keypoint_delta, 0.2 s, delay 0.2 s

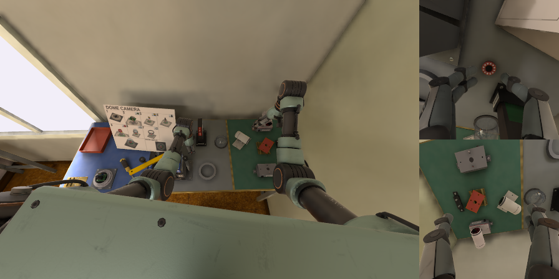R 300 578 417, 0 100 0, -99 0 12, 126, tips 0 -75 146, 12 74 147, -12 74 147. L -123 789 418, -1 100 0, -29 0 96, 41, tips 0 29 146, 12 -28 146, -12 -29 147. Base. Camera 839, 0 86 52, 100 0 0

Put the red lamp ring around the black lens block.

R500500500 L498507499501500500500500500t500500500i500500500m500500500 B500500500
